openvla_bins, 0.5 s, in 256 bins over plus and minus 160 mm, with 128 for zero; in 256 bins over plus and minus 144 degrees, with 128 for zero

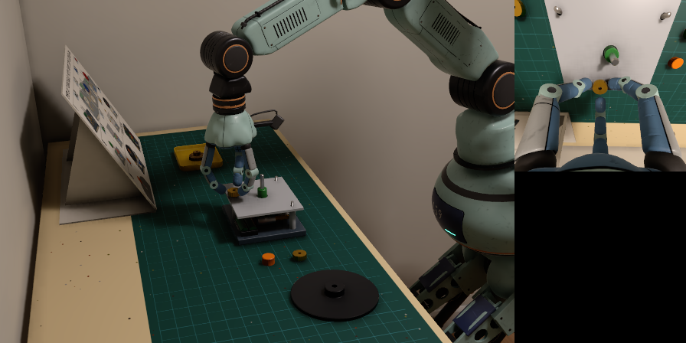R -45 25 1303, 4 92 40, -26 40 -88, 30, tips 0 -23 146, 19 11 146, -20 12 146. Base. Camera 621, -3 -92 -40

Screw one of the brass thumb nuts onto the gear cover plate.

128 128 128 126 76 105 54 128 128 128 128 128 128 128 128 128 128 128 128
